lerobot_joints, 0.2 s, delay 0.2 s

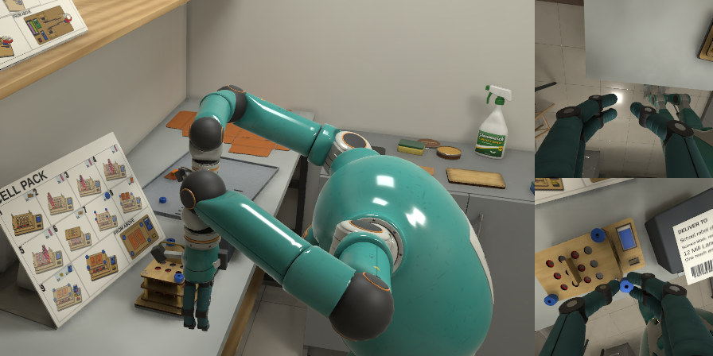R joints 130 42 -72 104 109 -94 -149, 409 22 127, 1 0 -100, -48 -88 0, 9, tips 0 -13 145, 12 12 146, -12 14 147. L joints 126 115 -74 120 -64 104 -58, 361 393 171, 0 0 -100, -8 -100 0, 17, tips 0 18 145, 12 -17 146, -12 -17 147. Torso joints 382. Base. Camera 229 1321 858, 3 -91 -41, -100 -6 6
{"right_j1.pos": 130.5, "right_j2.pos": 41.6, "right_j3.pos": -72.4, "right_j4.pos": 103.5, "right_j5.pos": 109.0, "right_j6.pos": -93.7, "right_j7.pos": -149.2, "right_grip.pos": 7, "right_thumb_x.pos": 0.0, "right_thumb_y.pos": -13.2, "right_thumb_z.pos": 145.2, "right_index_x.pos": 11.5, "right_index_y.pos": 12.1, "right_index_z.pos": 145.9, "right_middle_x.pos": -11.5, "right_middle_y.pos": 14.3, "right_middle_z.pos": 146.5, "left_j1.pos": 125.6, "left_j2.pos": 114.5, "left_j3.pos": -74.0, "left_j4.pos": 119.8, "left_j5.pos": -64.1, "left_j6.pos": 104.0, "left_j7.pos": -58.0, "left_grip.pos": 14, "left_thumb_x.pos": 0.0, "left_thumb_y.pos": 17.5, "left_thumb_z.pos": 145.0, "left_index_x.pos": 11.5, "left_index_y.pos": -17.1, "left_index_z.pos": 146.2, "left_middle_x.pos": -11.5, "left_middle_y.pos": -16.8, "left_middle_z.pos": 146.6, "t1.pos": 382.3, "forward.pos": 0.0, "left.pos": 0.0, "turn_left.pos": 0.0}

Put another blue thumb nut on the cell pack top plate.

{"right_j1.pos": 129.0, "right_j2.pos": 38.5, "right_j3.pos": -71.6, "right_j4.pos": 101.8, "right_j5.pos": 106.2, "right_j6.pos": -93.8, "right_j7.pos": -160.4, "right_grip.pos": 0, "right_thumb_x.pos": 0.0, "right_thumb_y.pos": -6.2, "right_thumb_z.pos": 142.6, "right_index_x.pos": 11.5, "right_index_y.pos": 9.2, "right_index_z.pos": 145.5, "right_middle_x.pos": -11.5, "right_middle_y.pos": 5.9, "right_middle_z.pos": 143.5, "left_j1.pos": 125.6, "left_j2.pos": 114.6, "left_j3.pos": -74.0, "left_j4.pos": 119.8, "left_j5.pos": -64.0, "left_j6.pos": 104.0, "left_j7.pos": -58.0, "left_grip.pos": 14, "left_thumb_x.pos": 0.0, "left_thumb_y.pos": 17.6, "left_thumb_z.pos": 145.0, "left_index_x.pos": 11.5, "left_index_y.pos": -16.7, "left_index_z.pos": 146.4, "left_middle_x.pos": -11.5, "left_middle_y.pos": -16.1, "left_middle_z.pos": 146.6, "t1.pos": 382.3, "forward.pos": 0.0, "left.pos": 0.0, "turn_left.pos": 0.0}
